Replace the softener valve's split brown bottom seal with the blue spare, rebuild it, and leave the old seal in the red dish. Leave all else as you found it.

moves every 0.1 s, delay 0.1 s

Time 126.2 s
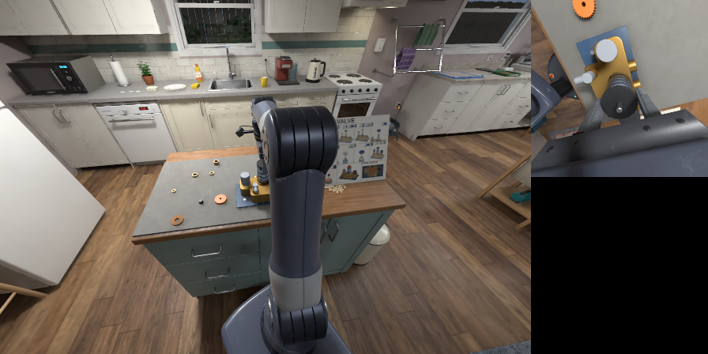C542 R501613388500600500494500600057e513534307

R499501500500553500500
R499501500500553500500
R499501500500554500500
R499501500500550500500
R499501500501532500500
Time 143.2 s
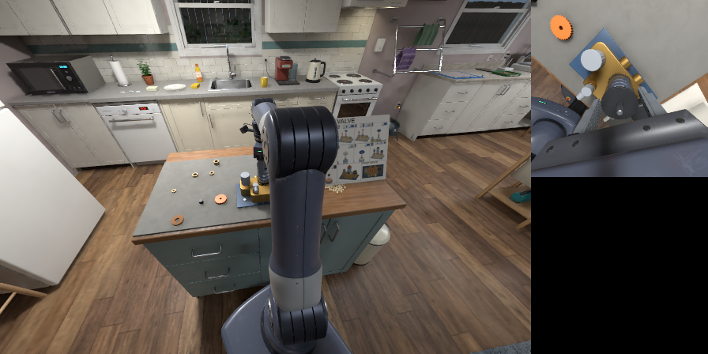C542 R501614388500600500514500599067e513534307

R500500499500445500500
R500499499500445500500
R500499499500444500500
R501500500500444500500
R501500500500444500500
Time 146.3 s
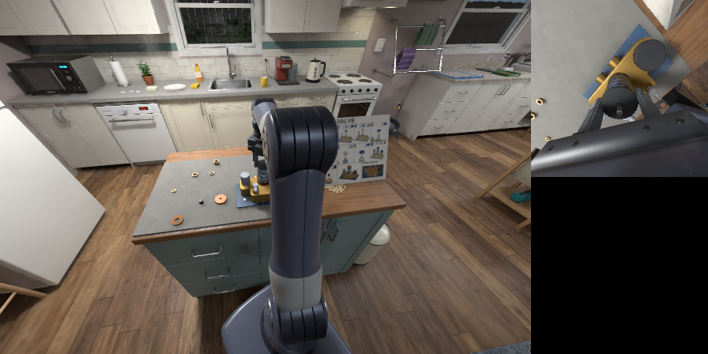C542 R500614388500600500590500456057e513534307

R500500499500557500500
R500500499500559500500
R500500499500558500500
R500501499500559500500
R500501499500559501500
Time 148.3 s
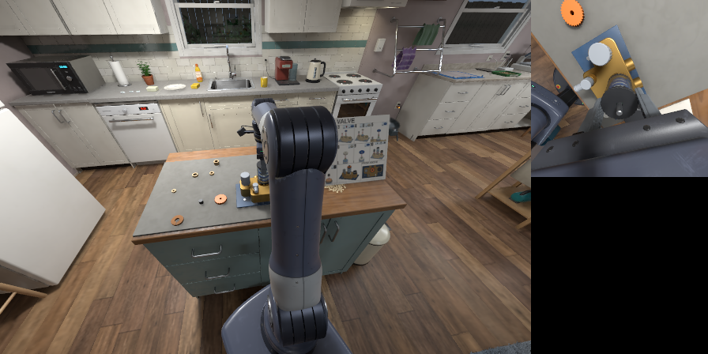C542 R501614388500600500512500599057e513535307

R500500500501520500500
hold
hold
R500500500500507500500
R500500500500513500500
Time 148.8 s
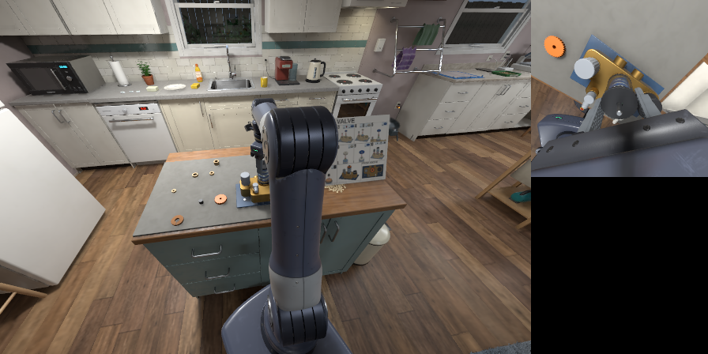C542 R500614388500600500548500588057e513535307

R500500499500515500500
R500500499500514500500
R500500499500510500500
hold
hold
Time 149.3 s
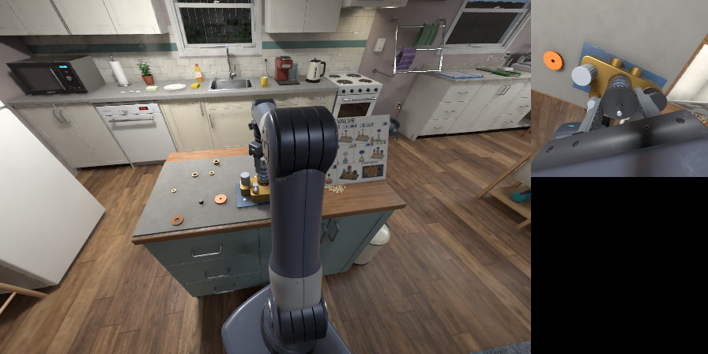C542 R500614388500600500565500576057e513534307

R500500499500502500515
hold
hold
hold
R501497500
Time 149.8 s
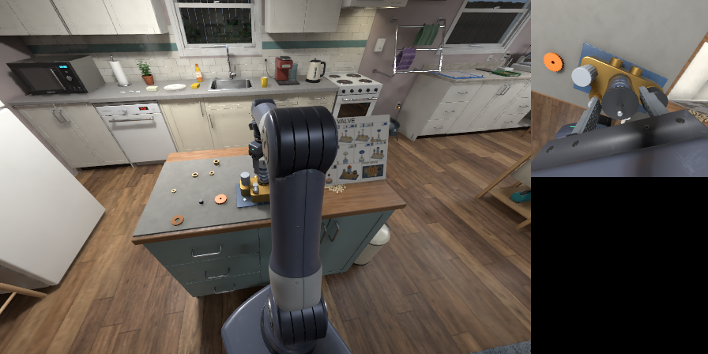C542 R500614388500600500566500575072e513534307

R501485500
R501472499500500500496
R499465498500498500500
R495465497500494500500
R484481494500484500500
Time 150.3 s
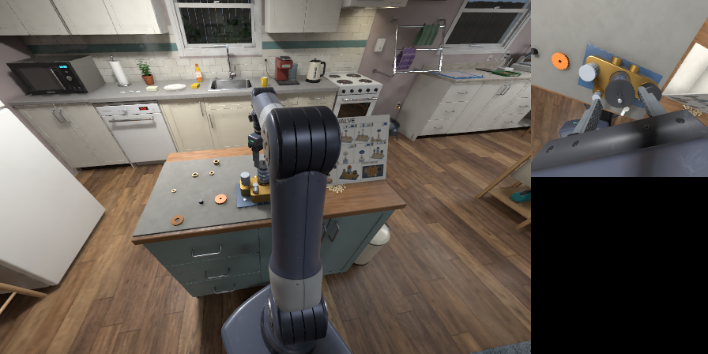C542 R500604388500600500566500576068e513534305

R473499491500474500500
R467511489500464500500
R466514489500458500500
R467514489500456500500
R468514489500454500500
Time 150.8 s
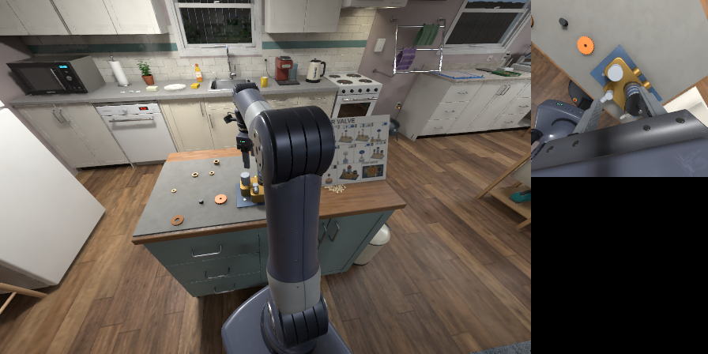C542 R486603384500600500517500599068e510533303

R471514490500455501500
R471514490500454501500
R472514491500454500500
R472515491500455500500
R473519491500455501500
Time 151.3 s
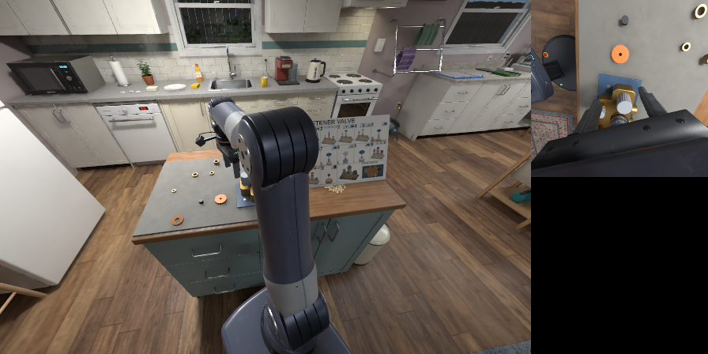C542 R469611378501600500435500576068e504534304

R475524491500455501500
R478532492500454500500
R482537494500457500500
R489536497500469500500
R495530499500482501500
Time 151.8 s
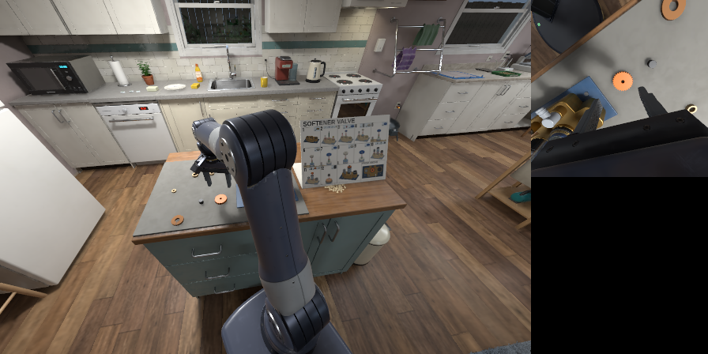C542 R456626374500600500400500501068e498537307

R499520499500492501500
R501511499
R501505499501500500500
hold
hold
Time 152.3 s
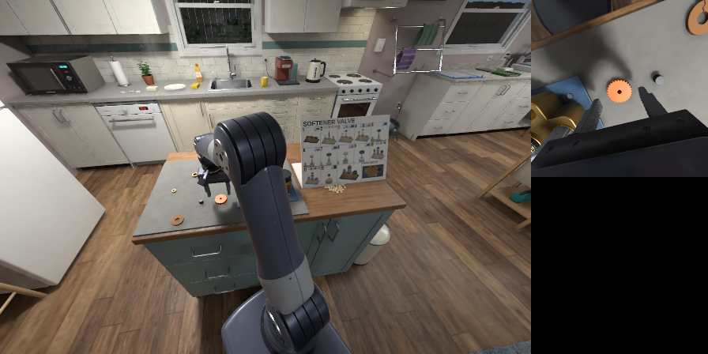C542 R455637374500600500401500484068e495539310

hold
R501510500
R501520500
R501520500
R500513500
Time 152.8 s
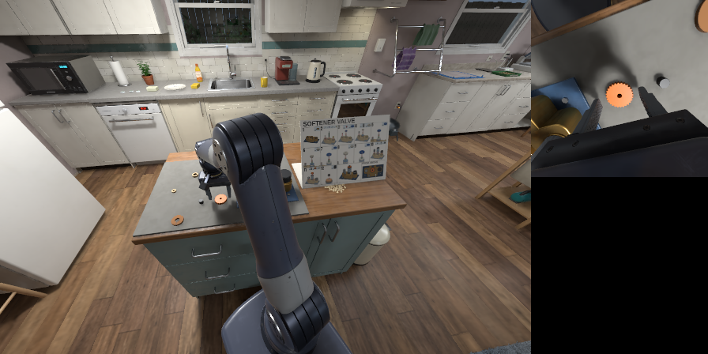C542 R455642374500600500401500485068e494540312

R501507500
R501504499
hold
hold
R501499500500500500460
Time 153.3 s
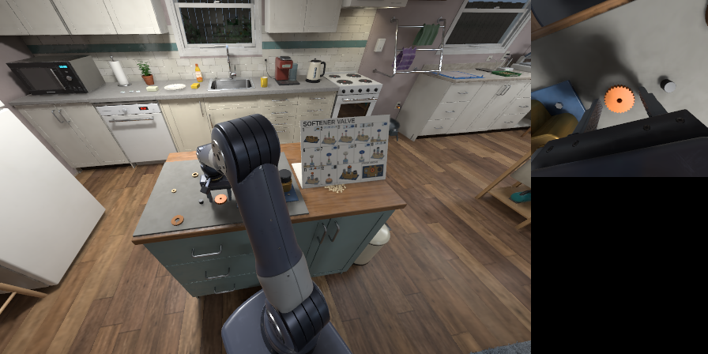C542 R455646374500600500401500485068e493541314

R501499500500500500460
R500499500500500500460
R500499499500500500460
R501500499500500500490
R501500500500500500490
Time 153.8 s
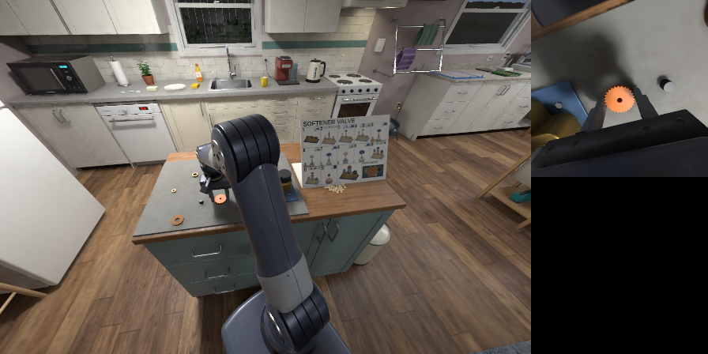C542 R455645374500600500401500485051e493541314

R501500500500500500490
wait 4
R501493499
R501483499
R501467500
R501452500
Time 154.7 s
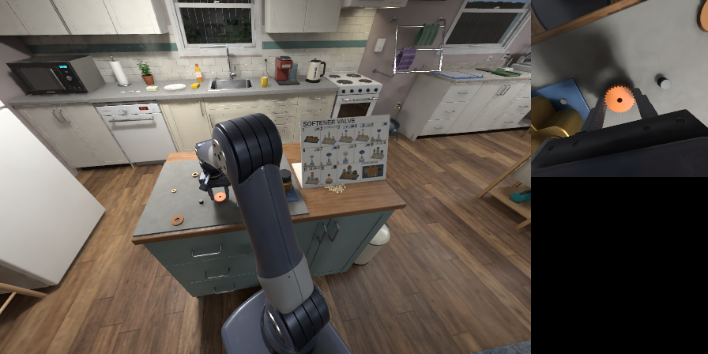C542 R455641374500600500401500485051e494540312

R504441500
R509436501
R521440505
R533448510
R547461515
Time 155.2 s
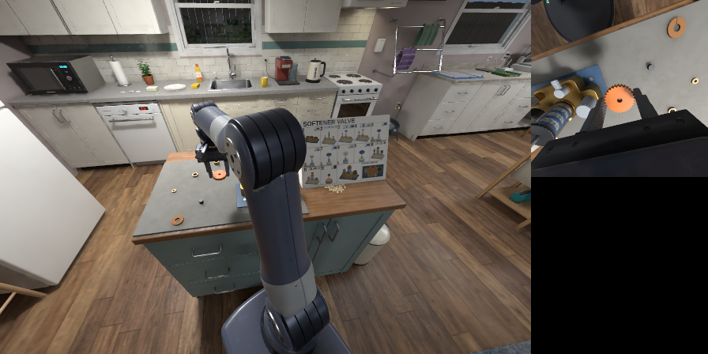C542 R461609376500600501401500485051e501535304

R557477517
R563489519
R561498519
R550501516
R538501512
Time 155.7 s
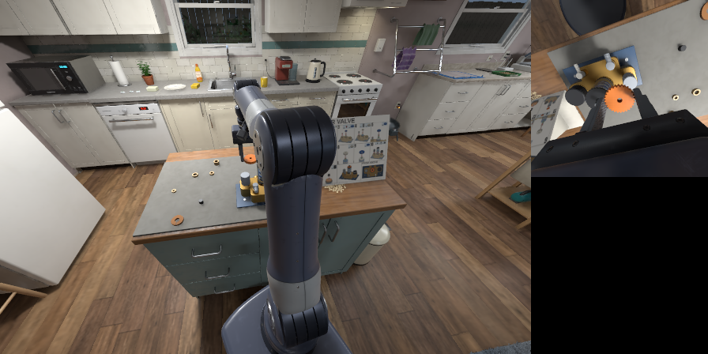C542 R491600385500600500401500485051e510533303

R524501507
R514501504
hold
hold
R500500500
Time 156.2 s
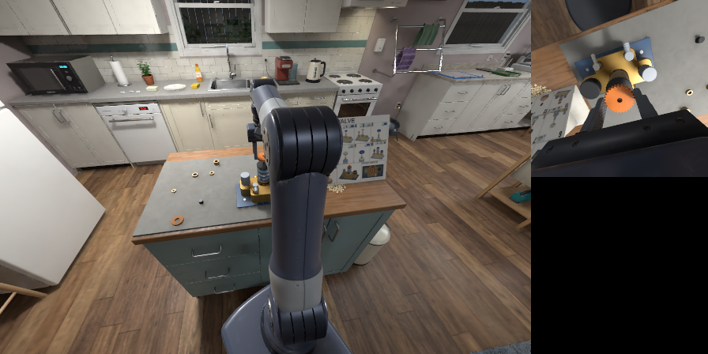C542 R500601388500600500401500485051e513534305

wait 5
R501500499
R501501499
R501502499
R500503499
R500504499
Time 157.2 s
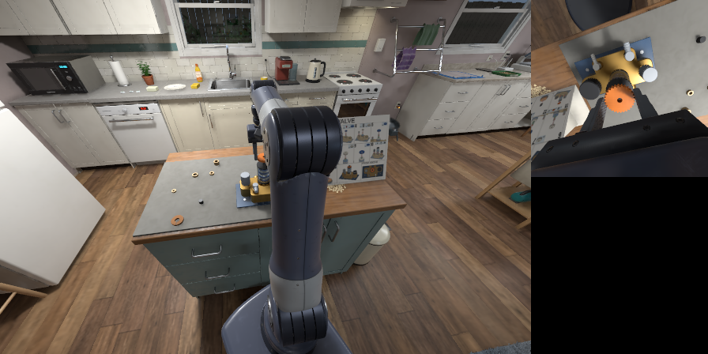C542 R501602388500600500401500485051e513534305

R500505499
R501505500
R501505500
R500505499
R500504499
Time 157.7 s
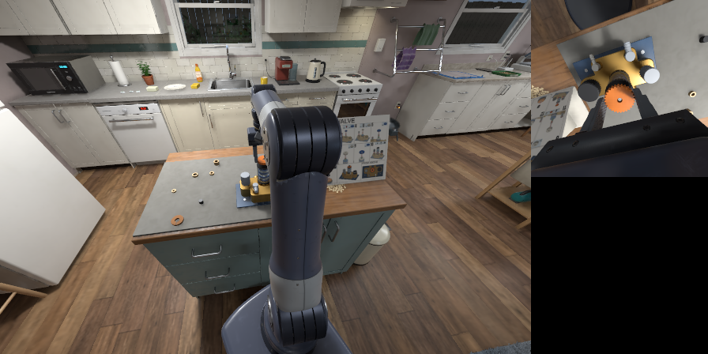C542 R501605388500600500401500485051e513534305

R500504500
R501504500
R501504499
R500505499
R500505500
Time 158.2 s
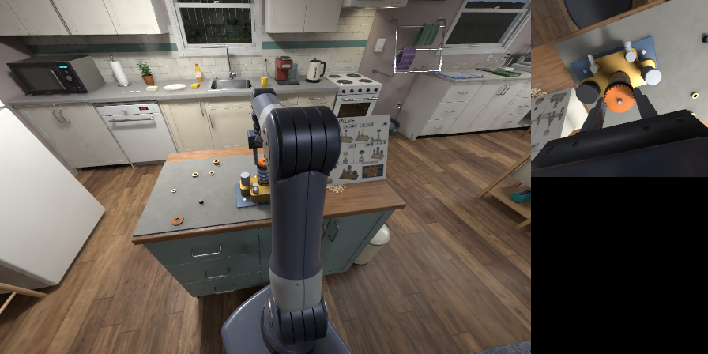C542 R501607388500600500401500485051e513534305

R500504500
R500499500
hold
hold
R501500499
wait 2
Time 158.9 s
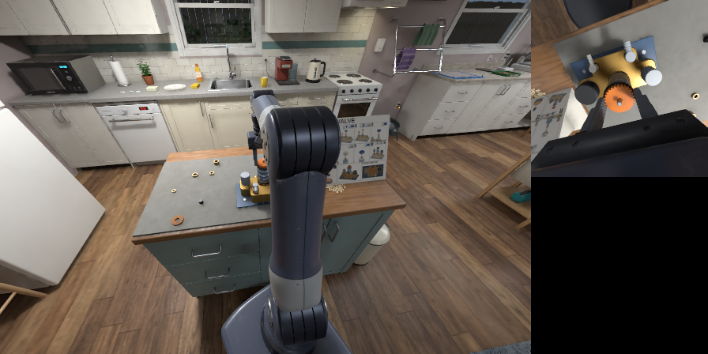C542 R500608388500600500401500485051e513534306

R500500500500500500517
hold
hold
R501499499
R501498499500500500466
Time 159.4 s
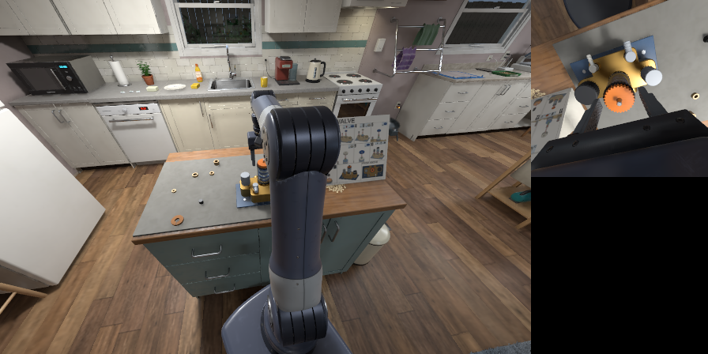C542 R500608388500600500401500485068e513534306

R501488499
R499475499
R492475497
R482485494
R467499490
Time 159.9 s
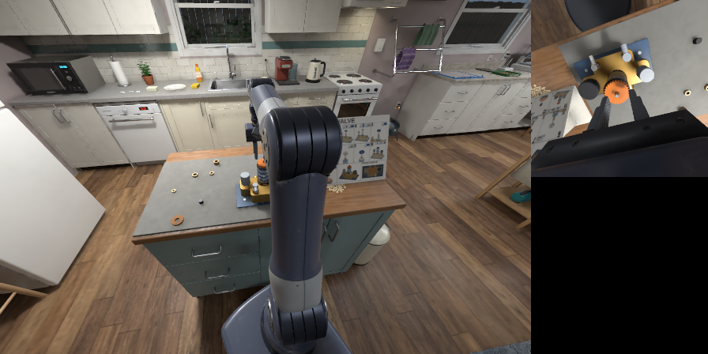C542 R498599387500600500401500485034e513533304

R453510487
R444517485
R442519484
R441519484
R441518484
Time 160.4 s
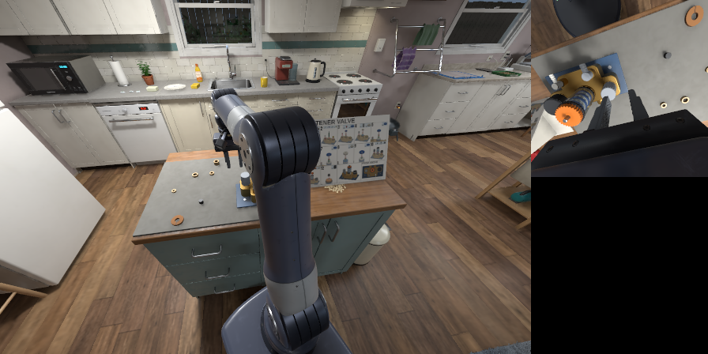C542 R470606380501600500401501485034e506534304

R440520483
R441523484
R450532486
R460541489
R474542493
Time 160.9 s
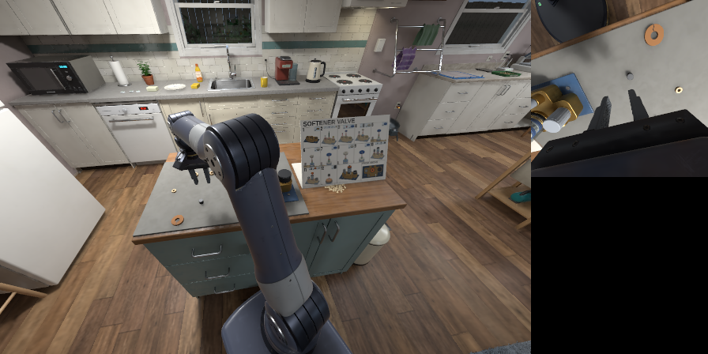C542 R440621372501600500401501485034e492539308

R489536497
R498525499
R501514500
R501506500
hold
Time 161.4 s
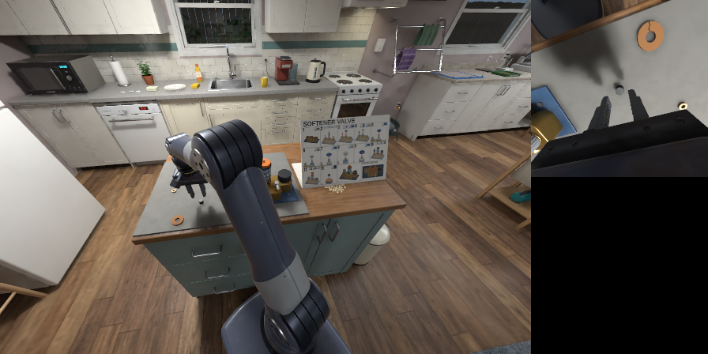C542 R435636371501600500401501485034e486543312

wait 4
R502499500
hold
hold
hold
R501511500
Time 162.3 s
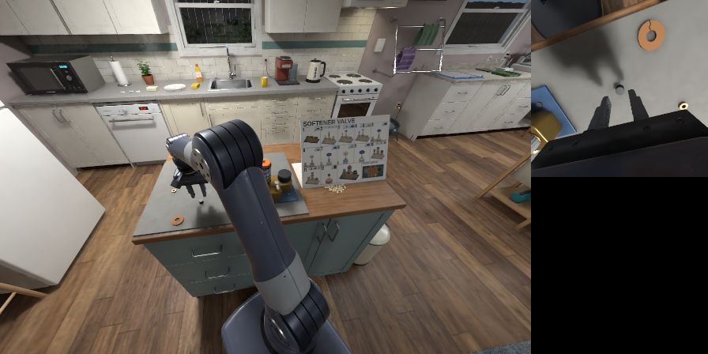C542 R435636371500600500401500485034e486543312

R501523500
R501523500
R501516499
R501509499
R500504500
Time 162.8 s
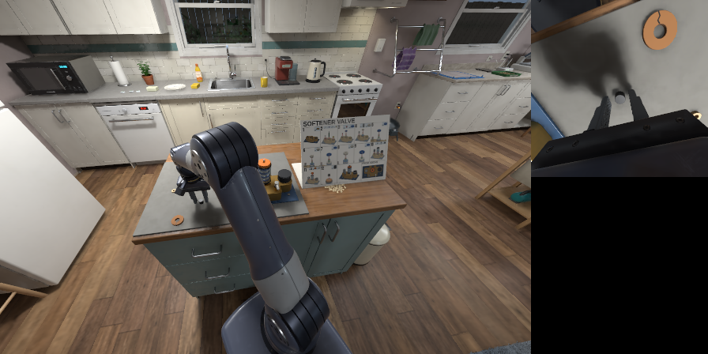C542 R435645371500600500401500485034e484545314

R500501500
hold
R502499499500500500466
hold
R501499500
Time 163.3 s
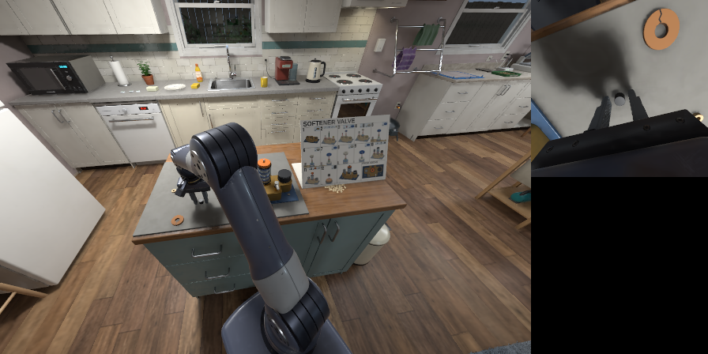C542 R435646371500600500401500485028e483545315

hold
hold
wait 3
R501494499
R501486499
R501471499
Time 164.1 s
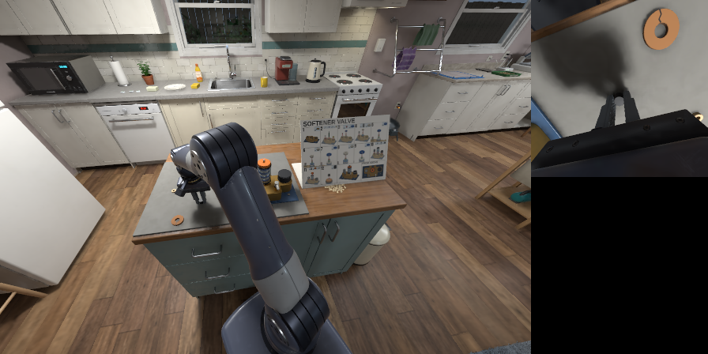C542 R435645371500600500401500485017e484545314

R502458500
R503447500
R507441501
R516441503
R527447506
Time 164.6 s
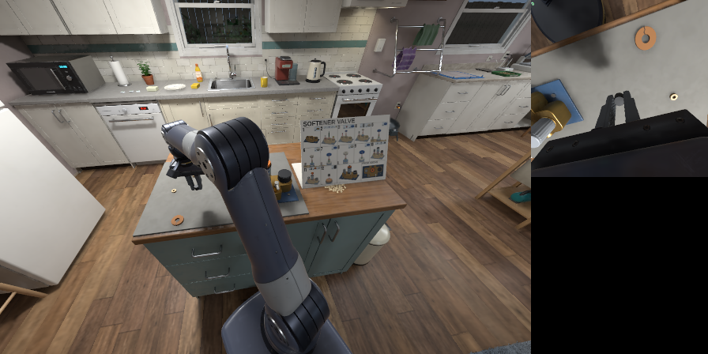C542 R436621371500600500401500485017e489540309

R540458510
R550468513
R556482514
R560492515
R561498516
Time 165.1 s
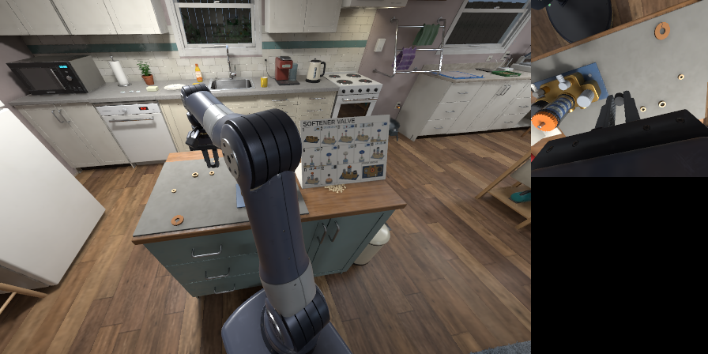C542 R458601377500600500401500485017e501535304

R559500516
R560501516
R557501515
R544501512
R531501509
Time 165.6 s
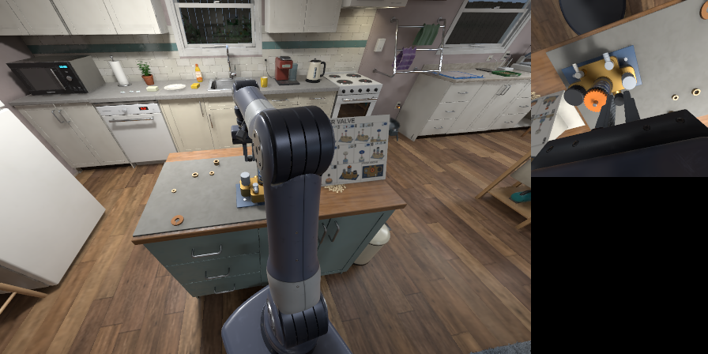C542 R490601385500600500401500485017e511533304

R520500505
R512500502
R505500501
hold
hold
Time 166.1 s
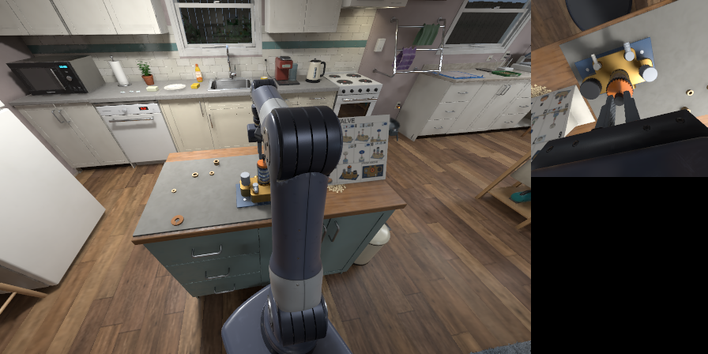C542 R501601388500600500401500485017e513534305

hold
hold
hold
R499500499
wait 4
R501501499
R501503500
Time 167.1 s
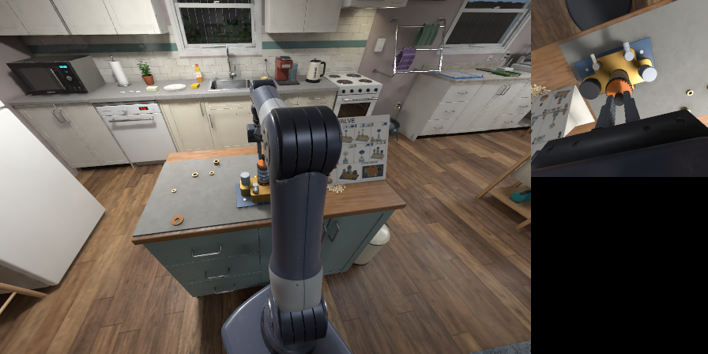C542 R500601388500600500401500485017e513534305

R500504500
R500505500
R500505499
R501504499
hold
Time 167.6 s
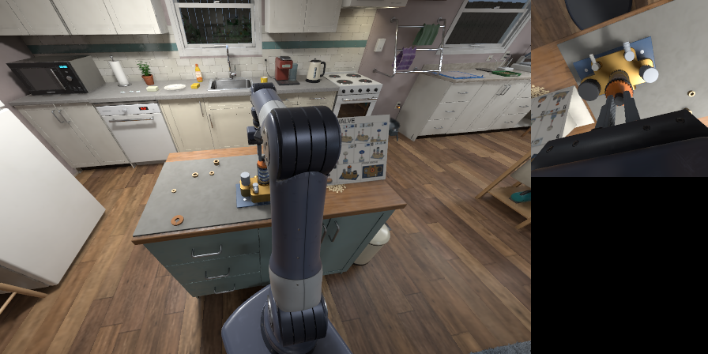C542 R500604388500600500401500485017e513534305

hold
R500499500
hold
R500501499
R500504499
R500505500
R500505500
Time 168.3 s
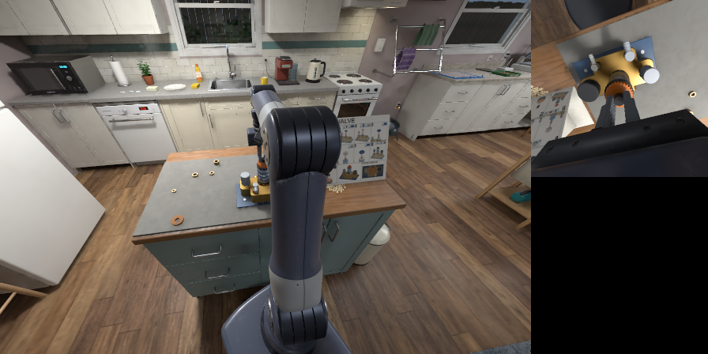C542 R500605388500600500401500485017e513534305

R500506500
R501507499
R500506499
hold
R500505500
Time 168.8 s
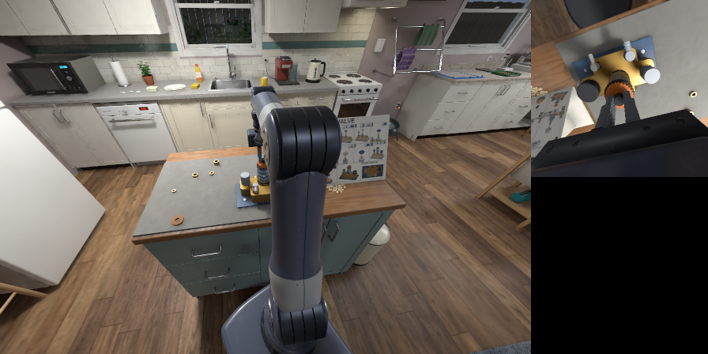C542 R500605388500600501401500485017e513534306

R500502500
R500499499
R500497499
R500496499
R500496499
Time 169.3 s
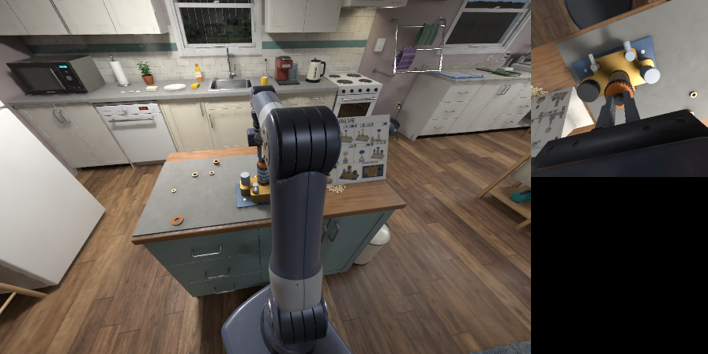C542 R500605388500600500401500485017e513534305

hold
hold
R500500499
R500502499
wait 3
R500500499500500501517
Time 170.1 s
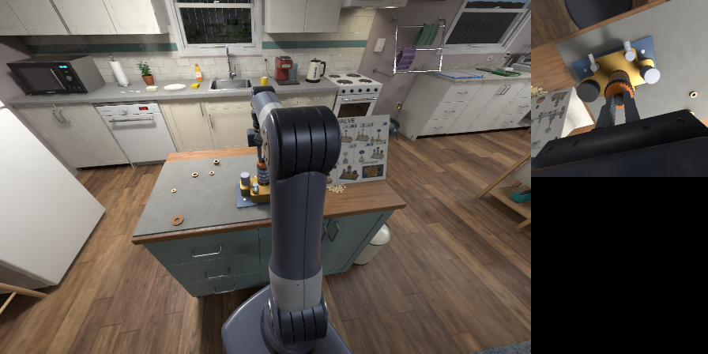C542 R500605388500600500401500485017e513534305

hold
R501500500500500500500
R501500500
R500493499500500500526
R499481498
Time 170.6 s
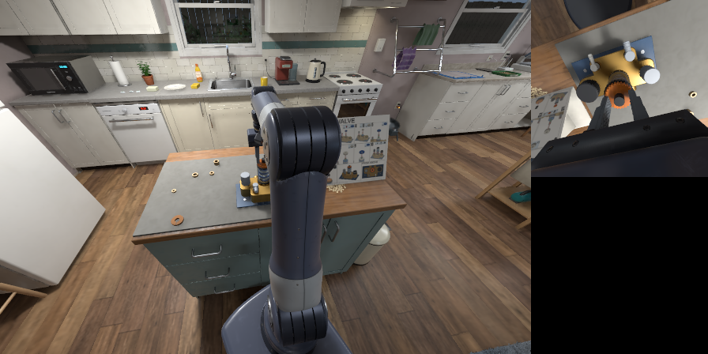C542 R500605388500600500401500485034e513534306

R492479495501500500500
R482488491503500500500
R469498485505500501500
R457506479507500502500
R449511475508500502500
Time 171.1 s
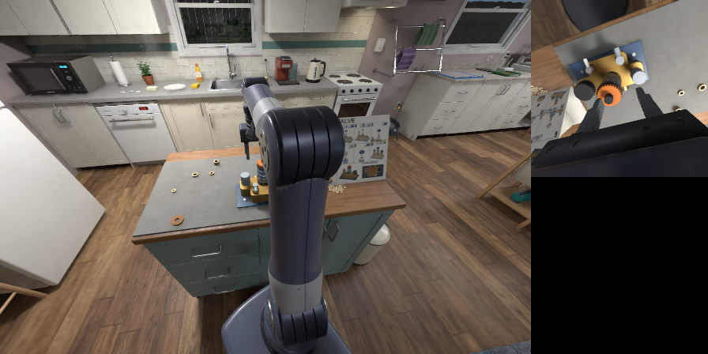C542 R492599385499600505401500485060e512532300

R447512475510500502500
R448512476511500502500
R446512475512500502500
R446512475512500503500
R447512475512500503500
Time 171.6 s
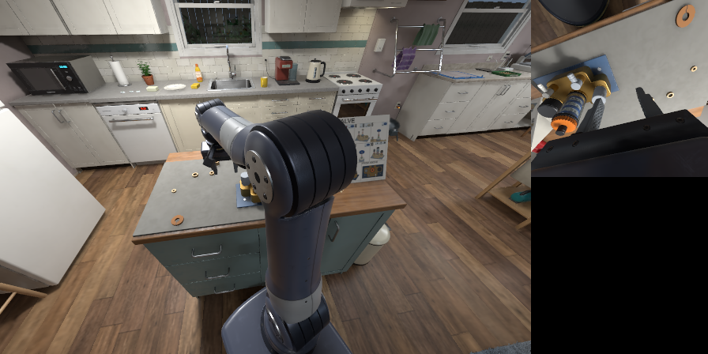C542 R463606371497597524401501485060e510530288

R447512476513500503500
R446512475512500502500
R447514476511500502500
R449519477511500503500
R456528480510500503500
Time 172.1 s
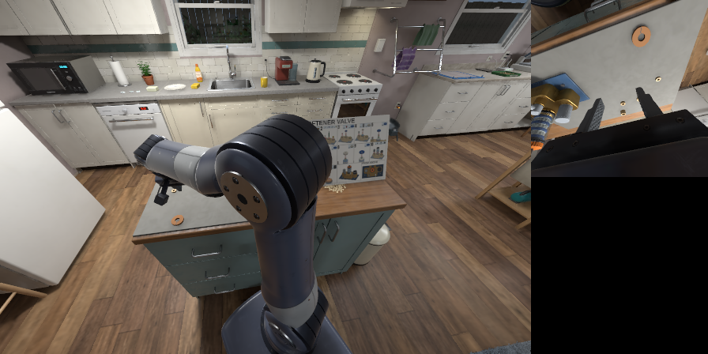C542 R434613358494589545401501485060e502530286

R467538485508500502500
R479541491506500501500
R490535496
R498525499501499501500
R501515500
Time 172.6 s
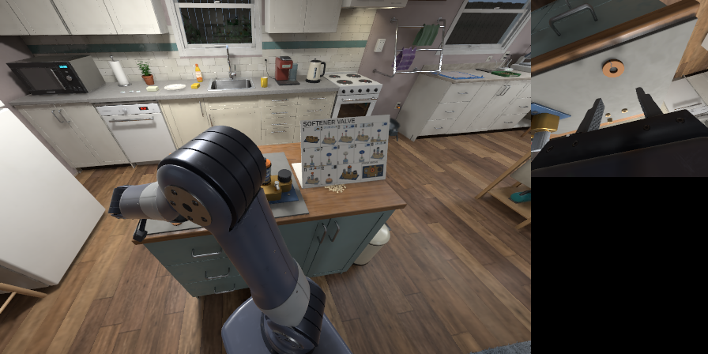C542 R418631351492582557401501485060e487535289

R502508500
hold
hold
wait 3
R501499501
hold
